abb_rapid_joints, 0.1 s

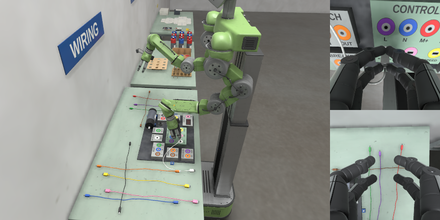R joints 20 -10 71 63 53 -127 118, 567 -336 1124, 41 0 -91, 1 -100 0, 30, tips 18 -23 147, 18 23 147, -18 23 147, -18 -23 147. L joints -14 -56 83 54 46 -123 147, 263 134 880, -31 1 -95, 0 -100 -1, 0, tips 18 7 146, 18 -6 146, -18 -10 148, -18 10 148. Torso joints 841. Base. Camera 250 1275 1925, 7 -80 -59, -100 -8 0
T_ROB_R: MoveAbsJ [19.8,-9.7,70.9,63.1,53.2,-126.7,118.0], vmax, fine, tool0;
T_ROB_R: g_MoveTo 30.3;
T_ROB_R: Set_thumb [18.4,-23.3,146.9];
T_ROB_R: Set_index [18.4,23.0,146.8];
T_ROB_R: Set_middle [-18.4,23.0,146.8];
T_ROB_R: Set_ring [-18.4,-23.0,146.7];
T_ROB_L: MoveAbsJ [-14.2,-55.5,83.3,53.8,46.4,-123.0,147.1], vmax, fine, tool0;
T_ROB_L: g_MoveTo 0.0;
T_ROB_L: Set_thumb [18.4,6.9,145.8];
T_ROB_L: Set_index [18.4,-6.3,145.8];
T_ROB_L: Set_middle [-18.4,-9.8,147.8];
T_ROB_L: Set_ring [-18.4,10.4,147.7];
Set_torso [840.8];
Set_base [0.0,0.0,0.0];

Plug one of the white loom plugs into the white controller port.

T_ROB_R: MoveAbsJ [19.7,-9.4,70.6,62.9,53.0,-126.5,118.0], vmax, fine, tool0;
T_ROB_R: g_MoveTo 30.4;
T_ROB_R: Set_thumb [18.4,-23.2,146.9];
T_ROB_R: Set_index [18.4,23.2,146.9];
T_ROB_R: Set_middle [-18.4,23.3,146.9];
T_ROB_R: Set_ring [-18.4,-23.3,146.9];
T_ROB_L: MoveAbsJ [-14.3,-54.9,81.5,53.7,45.2,-120.9,145.9], vmax, fine, tool0;
T_ROB_L: Set_thumb [18.4,5.4,145.2];
T_ROB_L: Set_index [18.4,-3.1,144.6];
T_ROB_L: Set_middle [-18.4,-2.7,144.8];
T_ROB_L: Set_ring [-18.4,3.4,144.7];
Set_base [-0.2,0.0,0.0];
